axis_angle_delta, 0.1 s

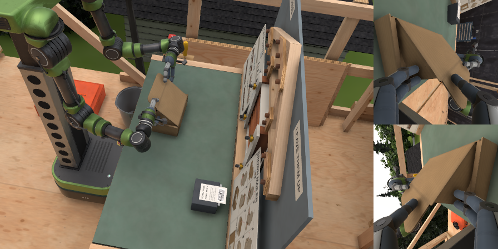R 472 -134 175, 10 86 -50, 6 -51 -86, 70, tips 0 -44 145, 12 43 146, -12 43 147. L 485 52 175, 0 -87 -50, -11 -50 86, 60, tips 0 39 146, 12 -41 147, -12 -37 147. Base. Camera 703 -1162 1472, -5 60 -80, 98 16 6

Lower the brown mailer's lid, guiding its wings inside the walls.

right position: -1.7 -1.4 -2.2; rotation: -0.67 -0.66 -0.34 10.6; thumb: 0.0 0.0 0.0; index: 0.0 0.0 0.0; middle: 0.0 0.0 0.0
left position: -1.6 1.6 -2.3; rotation: 0.59 -0.74 0.33 11.0; gripper: 6.0; thumb: 0.0 -0.1 0.0; index: 0.0 0.0 0.0; middle: 0.0 0.1 0.0
base: 0.0 0.0 0.0
